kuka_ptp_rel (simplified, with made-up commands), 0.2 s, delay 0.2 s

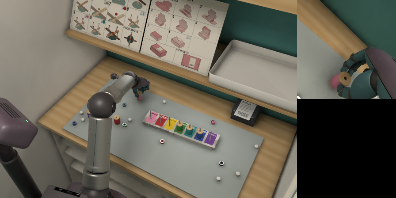R joints -5 37 -1 79 -13 28 21, 700 49 60, 0 0 -100, 99 -10 0, 23, tips 15 28 124, 24 66 125, 6 65 125, -10 40 63, -21 39 56. Torso joints 589. Base. Camera -416 -421 1277, 65 24 -72, 31 -95 -4

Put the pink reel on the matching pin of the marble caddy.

PTP_REL {A1 3.05, A2 -5.40, A3 1.06, A4 3.95, A5 1.51, A6 1.14, A7 -2.94}
GRIP(8.0)
SET_ring({ring_x 0.1, ring_y 0.8, ring_z -2.3})
SET_little({little_x -0.3, little_y 0.1, little_z -1.2})
